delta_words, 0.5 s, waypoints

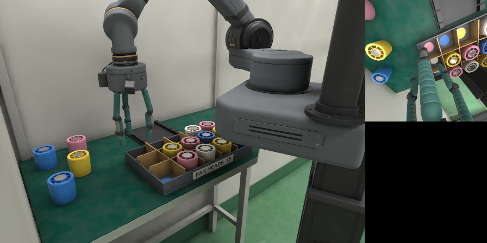R -142 283 627, 1 100 1, 53 -1 85, 72. Base. Camera 389, 0 36 93, 100 1 0

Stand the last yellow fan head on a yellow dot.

R left 157 down 15 near 18 tipleft 1 B500500500
